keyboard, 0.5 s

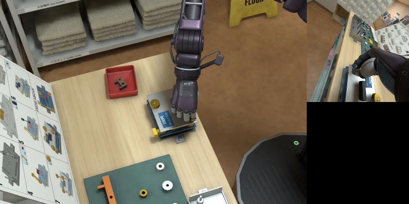R 64 1011 678, 0 100 0, -11 0 -99, 1, tips 12 30 105, 20 44 106, 6 42 106, -8 34 55, -18 33 50. Base. Camera 1923, -2 81 58, 100 3 0

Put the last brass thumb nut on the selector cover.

> e19 x1 thumb 1 10 -5 index -2 -4 -3 middle -1 -6 -4 ring 0 0 -3 little 1 0 -2
